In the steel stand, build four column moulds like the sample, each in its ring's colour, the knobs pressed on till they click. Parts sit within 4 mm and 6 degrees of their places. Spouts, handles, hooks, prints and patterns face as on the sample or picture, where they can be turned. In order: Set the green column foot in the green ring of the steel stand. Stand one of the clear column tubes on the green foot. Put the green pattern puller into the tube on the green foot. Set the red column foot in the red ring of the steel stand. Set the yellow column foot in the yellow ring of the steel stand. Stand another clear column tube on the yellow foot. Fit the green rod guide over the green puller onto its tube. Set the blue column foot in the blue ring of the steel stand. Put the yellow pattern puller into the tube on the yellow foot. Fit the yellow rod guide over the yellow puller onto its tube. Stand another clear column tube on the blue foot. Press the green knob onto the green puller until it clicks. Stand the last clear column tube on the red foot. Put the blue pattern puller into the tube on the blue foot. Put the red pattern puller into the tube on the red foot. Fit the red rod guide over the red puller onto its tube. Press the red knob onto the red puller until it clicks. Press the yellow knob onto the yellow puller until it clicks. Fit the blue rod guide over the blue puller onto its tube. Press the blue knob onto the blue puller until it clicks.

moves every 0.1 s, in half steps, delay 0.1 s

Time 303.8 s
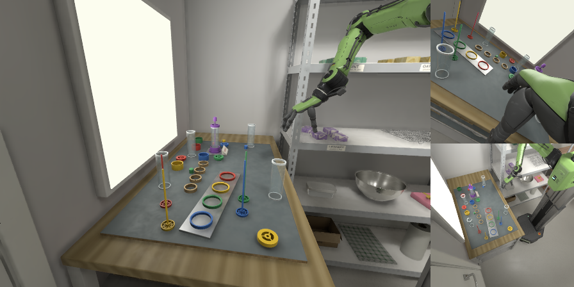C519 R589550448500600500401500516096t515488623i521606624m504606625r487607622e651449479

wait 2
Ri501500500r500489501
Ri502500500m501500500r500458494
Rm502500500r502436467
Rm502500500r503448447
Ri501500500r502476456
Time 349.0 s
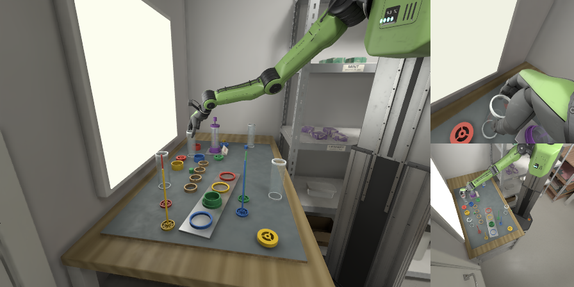C519 R468569493472596491471500596039t515519624i524573625m506573625r490540564e562503474

Ri498484496m499485495r500500497
hold
Rr500500497
R501494496r500500497
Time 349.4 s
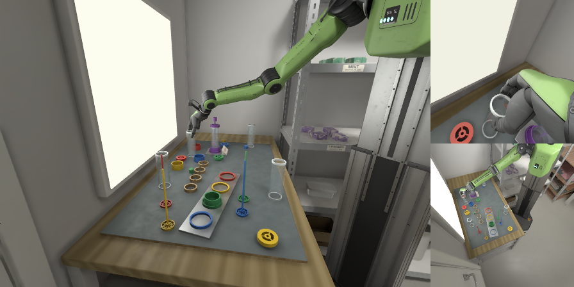C519 R468569493472596491471500596039t515519624i523573625m506573625r490540561e562503474

R503468486500506500500
R506442473502510500500r500501497
R514440444502498498500
R523454417505480497500
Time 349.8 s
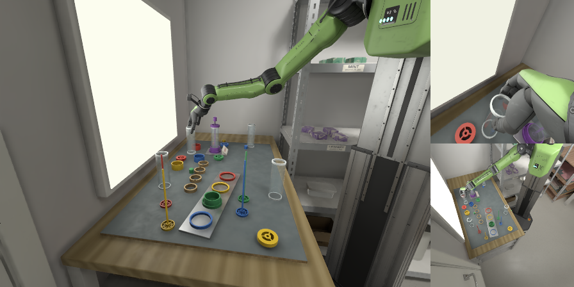C519 R470559487472596493473499596039t515519624i523573625m506573625r490541557e564504476

R527470408502468498500r500501499
R525482407502462498500
R523488407500462498500
R524490405500462498500
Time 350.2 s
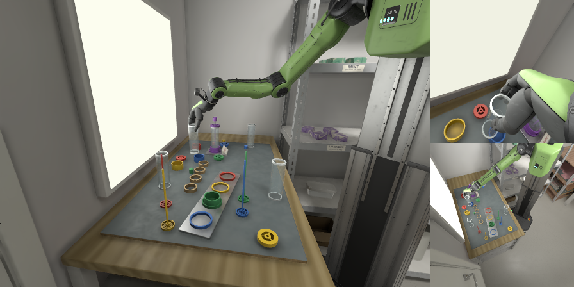C519 R476554467475596488449497586039t515519624i523573625m506573625r490542556e571508477

R526492403500462498500
R526492401498462500500
R527494399498462500500
R527492397498462500500
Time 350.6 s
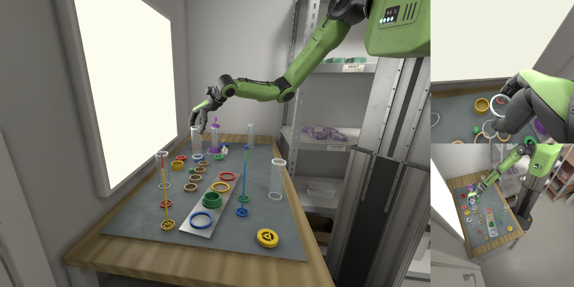C519 R482552446481596482426498568039t515519624i523573625m506573625r490542556e576514472

R528490395498462500500t501530491r500501499
R528490393498462500500
R528490393496464499500
R528490391496466499500
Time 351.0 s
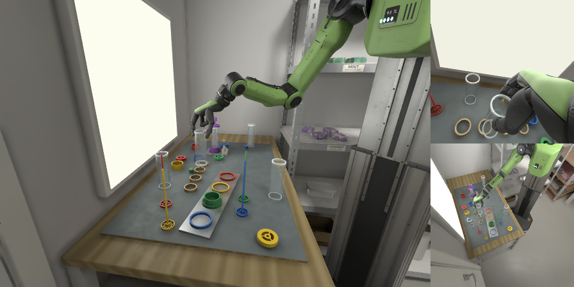C519 R488550423487596476410499544039t514519624i523573625m506573625r490543555e580519461

R530492392496466499500
R530496392496466499500
R528504393498466500500
R527514397498466498500
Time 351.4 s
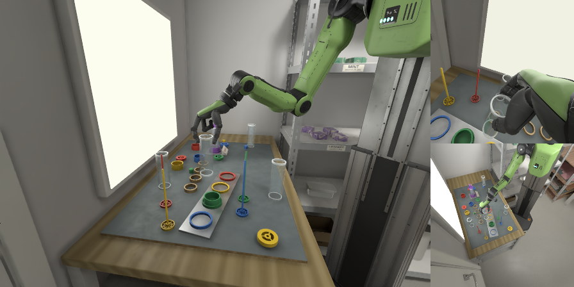C519 R494549400495596471402500520039t514519624i523573625m506573625r490543555e583524445

R522538421498474498500
R516552450498482500500
R511538476500490500500
R504512493t504530491
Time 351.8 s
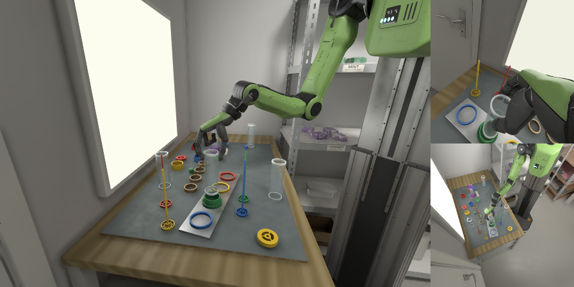C519 R498558387500596471400501505039t514519624i523573625m506573625r490543555e586525436

R500500500
hold
hold
R502502502500500502500
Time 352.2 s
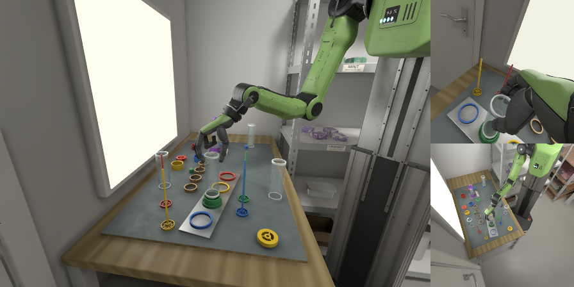C519 R498558387500596471400501505039t515519624i523573625m506573625r490543555e586525436

R504506503
R504512503
R502518500
R500512500
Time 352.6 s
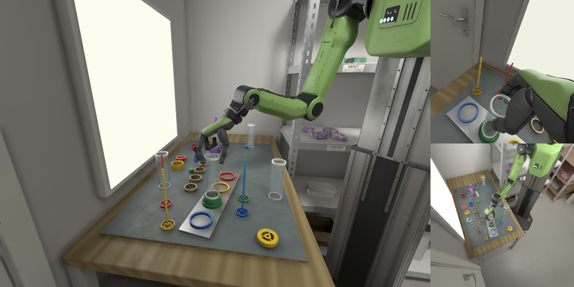C519 R498560388499595470400500504039t515519624i523573625m506573625r490543555e587525437

R500506500500500500500
hold
hold
R502514500t503534490i498482496m500484495
R502526500500498500500t503535489m500483495
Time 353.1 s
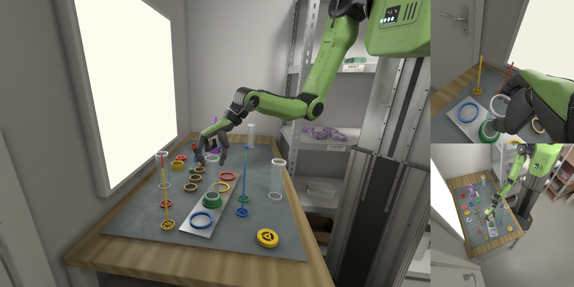C519 R498561388499595470400500504038t515519624i523573625m506573625r490543555e588525437

R502532500i498481495
R502534502t502536488
R502530502
hold
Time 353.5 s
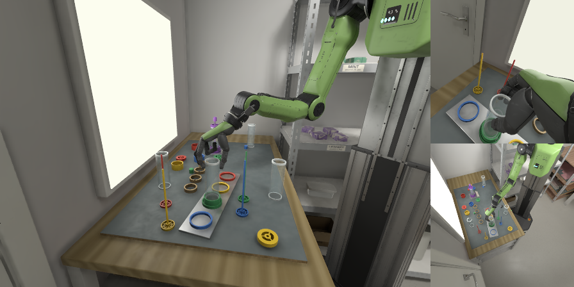C519 R498564388498595470400499504038t515519624i523573625m506572625r490543555e588526437

hold
hold
hold
R502522502
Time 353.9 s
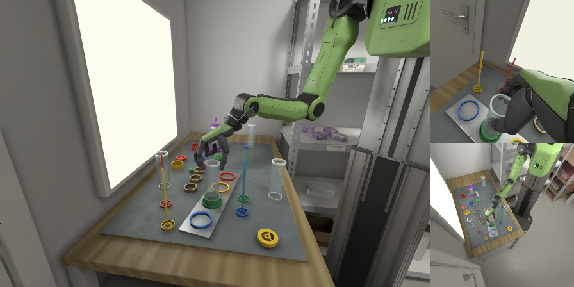C519 R498565388498595470400499504038t515519624i523573625m506572625r490543555e588526437

R501526504
R503524505
hold
R502518502
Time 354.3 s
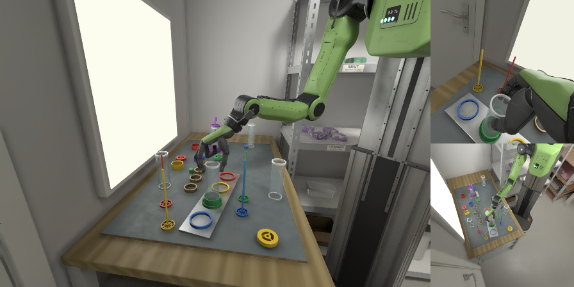C519 R498566388498595470400499504038t515519624i523573625m506572625r490543555e589526437

hold
Rt501527493i499486497m500487496
R502510500t500509498i500495499m500495499
R502502502t500499500i500501500m500501500
R502502502t500498500i499502500m500502500
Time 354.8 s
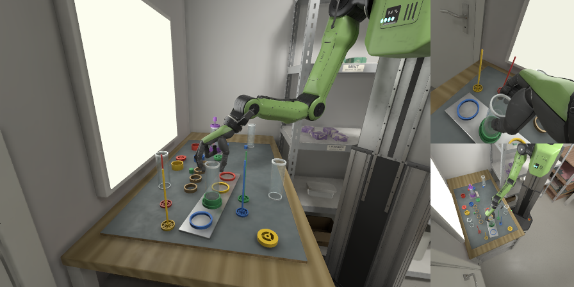C519 R498566388498595470400499504040t515518624i524574625m506573625r490543555e589526437

Rt500497500i499503500m500503500
Rt500497500i500504500m500504500
R502496500t500493500i500508500m500507500r500498504
R500482498500500500500t500495500r500497506
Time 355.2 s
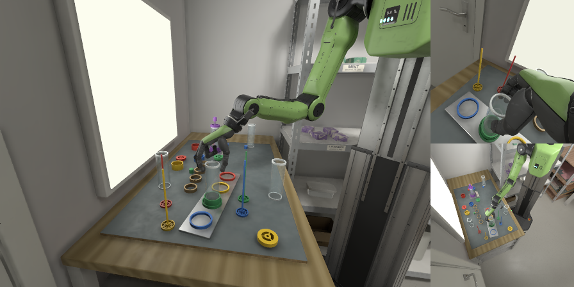C519 R499566388499596470400500504047t515515624i523578625m506577625r490543555e589526437

R498466500t500497500i500503500r500497507
R498458500500502500500r500499506
R500460500r500500505
R500476500
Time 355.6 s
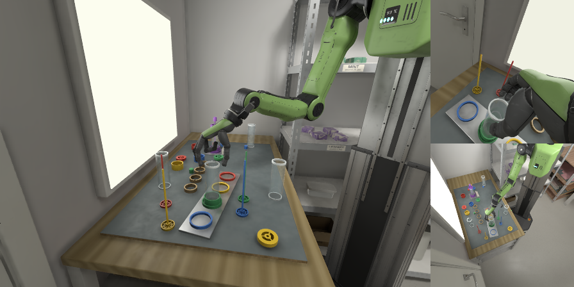C519 R498559388498595470400500505056t515511624i523582625m506582625r490540563e588525437

Rt500501500
hold
hold
hold
R514492503489508506500t500505500i501496500m500496500
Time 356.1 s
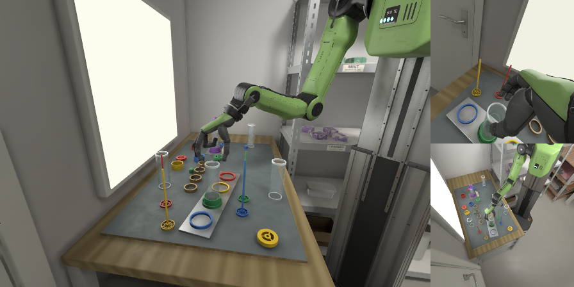C519 R498557388498596471400500505056t515511624i523582625m506582625r490540566e587525437

R527486510477514514500t500511500i501489500m500489500
R534484513472516515500t500509500i500496500m500496500r500500499
R533484511471516514500t500501500i500498500m500498500r500500501
R527486510469516512500t500502500i500496500m500496500
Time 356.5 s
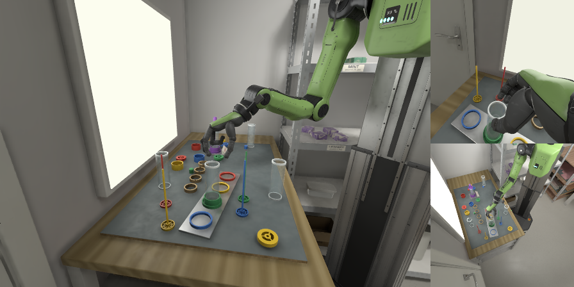C519 R504553390485587453402492517041t515520624i524576625m506576625r490540565e599527445

R525490507467514510500t500502500i500495500m500495500r500500501
R523490507468514508500
R523490509468512508500t500505499i499497499m500497499r500500499
R525492509466510507500t501518496i499491498m500492497r500500497
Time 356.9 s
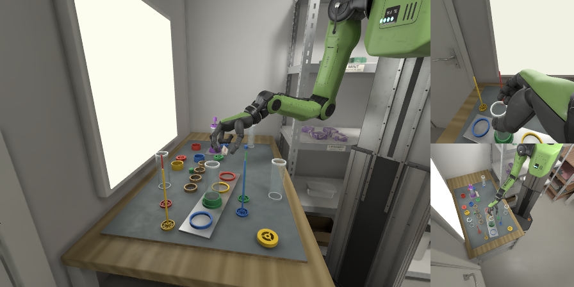C519 R509550391474572436405491529033t515522624i524571625m506571625r490540566e609527452

R523492507466510505500t500502500i500499500m500499500r500500499
R521492506466508505500t501508499i500496500m500496500r500500498
R521494506466506507500t499491502i501505501m500505502r500500502
R523496509464504507500
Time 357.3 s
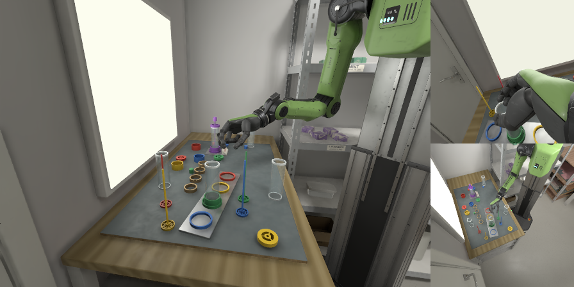C519 R513548392466552421407495537021t516530623i523567625m506567624r490540564e617526458

R523496509463504509500
R525496507465502509500
R527496508465500509500
R529496508465498511500
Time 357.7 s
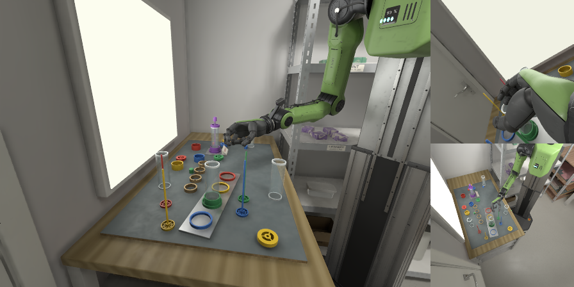C519 R519546394462526411408499539032t515523624i524571625m506571625r490540566e623524462

R531502508467498512500
R529520508471498510500
R523534507476500509500
R513524505485500505500
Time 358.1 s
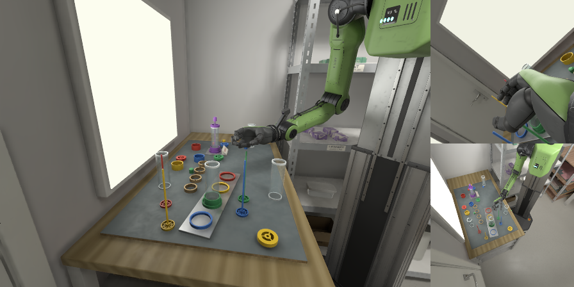C519 R525549395462503408408501539032t515523624i524571625m506571625r490540566e626524460

hold
R500500500
hold
R500500500t500504500i500497500m500496500
R500508502500500502500i500496500m500495500
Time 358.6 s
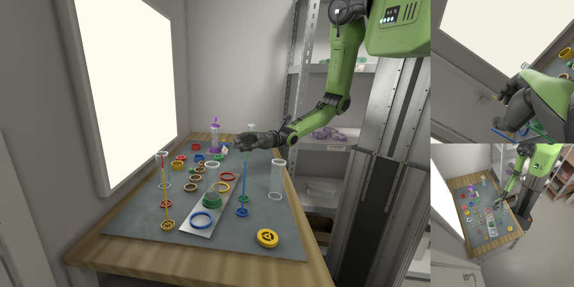C519 R526550395461501408408501539031t515524624i524570625m506570625r490540566e626524460

R499520504t500504500m500495500
R500530502502500502500t500504500i500496500m500495500
R502536500502502502500i500496500m500495500
R502534500500502500500t500503500m500495500
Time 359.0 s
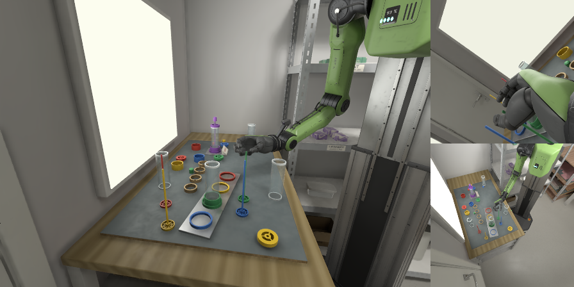C519 R526556396461500408408499539020t515529624i524565625m506564625r490540566e625525458

R500526498t500503500i500496500m500495500
R500514498t500503500i500496500m500495500
Rt500503500i500496500m500495500
R500500500t500503500i500496500m500495500
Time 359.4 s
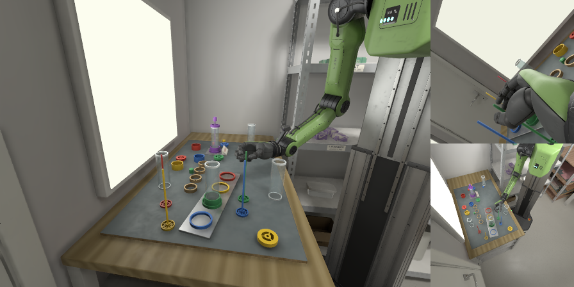C519 R526559396460500408408500540012t515532624i524560625m506557625r490540566e624525456

Rt500504500i500496500m500495500
Ri500496500m500495500
R500500500t500504500i500496500
Rt500499500i500496500m500499499
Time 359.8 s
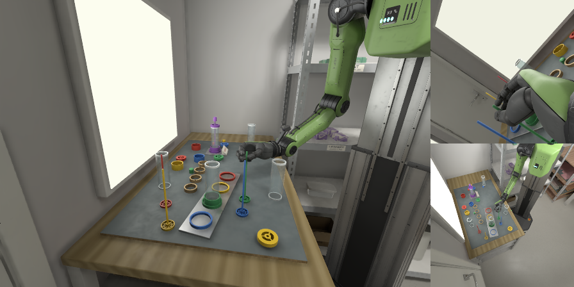C519 R526559396460500408408500540004t515535624i524556625m506553626r490540566e624525456

Ri500495500m500500499
Rt500502500i499500500m500497499
Rt500508498i499499499m500495498r500500498
Ri499500499r500500497
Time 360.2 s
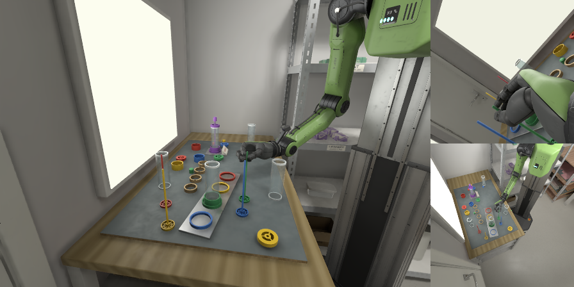C519 R526559396460500408408500540003t515535625i524553625m507552626r490540566e624525456

Ri500499499
R500494500r500500497
R498466500500498500500m499495498r500500497
R496432499500496502500i499498499
